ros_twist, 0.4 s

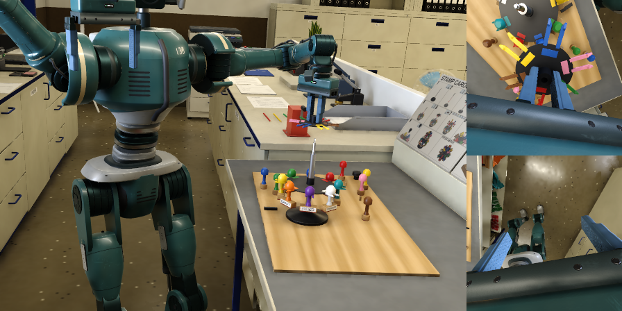R 388 -269 480, 0 0 -100, 0 -100 0, 110. L 301 417 285, 0 0 -100, -98 -20 0, 21. Base. Camera 1334 -678 621, -75 58 -30, 60 80 5

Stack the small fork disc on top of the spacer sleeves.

right_twist: {linear: {x: 0.000, y: 0.000, z: 0.000}, angular: {x: 0.00, y: 0.00, z: 0.00}}
right_gripper: {position: 0.110}
left_twist: {linear: {x: 0.140, y: -0.126, z: 0.006}, angular: {x: 0.01, y: -0.01, z: -0.44}}
left_gripper: {position: 0.000}
cmd_vel: {linear: {x: 0.000, y: 0.000}, angular: {z: 0.000}}
